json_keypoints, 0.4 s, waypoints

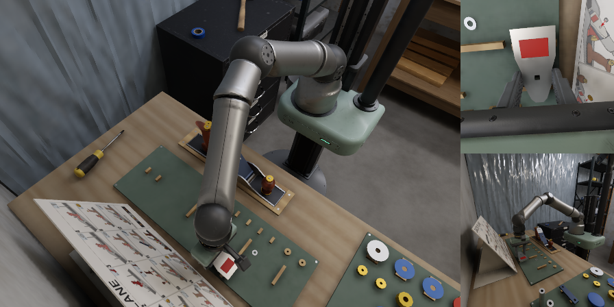R 677 77 853, 0 0 -100, 100 0 0, 40. Base. Camera 846 237 1639, -46 -34 -82, -62 78 3
{"arm": {"points": [677.1, 76.4, 973.5, 647.2, 76.8, 853.5, 707.0, 76.5, 853.5]}, "base": [0.0, 0.0, 0.000]}

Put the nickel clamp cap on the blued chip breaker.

{"arm": {"points": [674.9, 77.1, 997.5, 650.1, 76.0, 877.4, 700.0, 75.8, 877.5]}, "base": [0.0, -0.1, 0.000]}
